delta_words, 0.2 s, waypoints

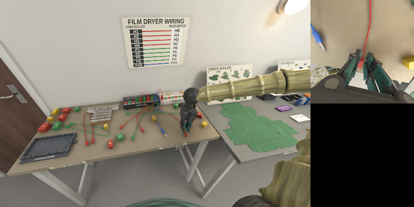R 186 567 484, 0 100 -3, 99 0 15, 18. Base. Head -17 38. Camera 611, 0 61 79, 100 0 0

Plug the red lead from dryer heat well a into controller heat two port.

R right 3 down 14 near 5 tipaway 0 B500500500
